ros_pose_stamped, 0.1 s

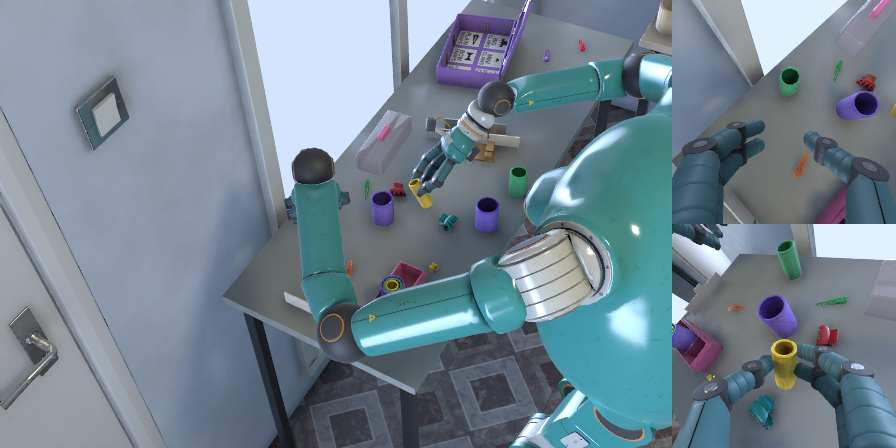R 486 -51 67, 30 65 -70, 68 -66 -32, 20, tips 0 -18 145, 12 20 146, -12 18 146. L 569 169 128, 33 -27 -91, -62 -79 1, 41, tips 0 30 145, 12 -28 146, -12 -29 147. Base. Camera -320 935 1396, 49 -45 -75, -74 -67 -9
right_pose: {position: {x: 0.4857, y: -0.0514, z: 0.0674}, orientation: {x: -0.870, y: -0.307, z: -0.269, w: 0.277}}
right_gripper: {position: 0.0195}
right_thumb: {thumb_x: 0.0000, thumb_y: -0.0180, thumb_z: 0.1450}
right_index: {index_x: 0.0115, index_y: 0.0197, index_z: 0.1464}
right_middle: {middle_x: -0.0115, middle_y: 0.0176, middle_z: 0.1463}
left_pose: {position: {x: 0.5687, y: 0.1692, z: 0.1281}, orientation: {x: 0.923, y: -0.317, z: 0.203, w: 0.074}}
left_gripper: {position: 0.0408}
left_thumb: {thumb_x: 0.0000, thumb_y: 0.0295, thumb_z: 0.1453}
left_index: {index_x: 0.0115, index_y: -0.0283, index_z: 0.1464}
left_middle: {middle_x: -0.0115, middle_y: -0.0285, middle_z: 0.1466}
base: {forward: 0.0000, left: 0.0000, turn_left: 0.000}

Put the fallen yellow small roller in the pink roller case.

right_pose: {position: {x: 0.4820, y: -0.0434, z: 0.0662}, orientation: {x: -0.830, y: -0.356, z: -0.313, w: 0.295}}
right_gripper: {position: 0.0047}
right_thumb: {thumb_x: 0.0000, thumb_y: -0.0077, thumb_z: 0.1408}
right_index: {index_x: 0.0115, index_y: 0.0111, index_z: 0.1438}
right_middle: {middle_x: -0.0115, middle_y: 0.0093, middle_z: 0.1437}
left_pose: {position: {x: 0.5687, y: 0.1690, z: 0.1281}, orientation: {x: 0.923, y: -0.317, z: 0.203, w: 0.074}}
left_gripper: {position: 0.0404}
left_thumb: {thumb_x: 0.0000, thumb_y: 0.0291, thumb_z: 0.1452}
left_index: {index_x: 0.0115, index_y: -0.0280, index_z: 0.1464}
left_middle: {middle_x: -0.0115, middle_y: -0.0283, middle_z: 0.1465}
base: {forward: -0.0003, left: 0.0002, turn_left: 0.000}
